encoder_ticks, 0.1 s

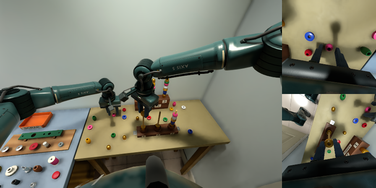R joints 109 6 -114 92 -70 69 -62, 423 30 952, 0 0 -100, 65 76 0, 26. L joints 74 39 -92 82 -101 76 -124, 515 222 810, 0 0 -100, -21 98 -1, 38. Torso joints 392. Base. Camera 113 9 1329, 75 8 -65, 11 -99 0
3291,2115,751,3091,1253,2829,1345,26,2885,2496,1000,2979,899,2908,641,38,392,0,0,2048

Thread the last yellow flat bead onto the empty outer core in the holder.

3264,2108,732,3088,1227,2804,1354,21,2879,2492,998,2972,895,2901,639,39,392,0,0,2048
